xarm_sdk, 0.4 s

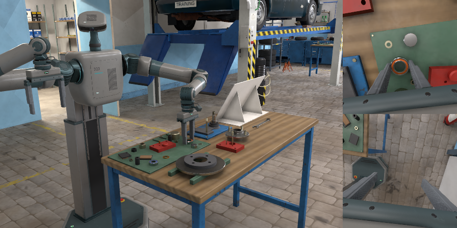R 325 -456 297, 0 0 -100, 0 -100 0, 128. L 563 187 14, 0 0 -100, 0 -100 0, 50. Base. Camera 1609 -1095 621, -65 71 -27, 75 67 -3
right.set_servo_cartesian([325.0, -456.2, 296.9, -179.9, 0.0, 0.0])
right.set_gripper_position(850)
left.set_servo_cartesian([562.7, 187.3, 14.1, -179.8, -0.2, 0.2])
left.set_gripper_position(334)
base.move(0.0, 0.0, 0.0)

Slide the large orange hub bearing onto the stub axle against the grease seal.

right.set_servo_cartesian([325.2, -456.2, 296.8, -180.0, 0.0, 0.0])
left.set_servo_cartesian([561.9, 195.5, 63.9, -179.8, -0.2, 0.2])
left.set_gripper_position(282)
base.move(0.0, 0.1, 0.0)
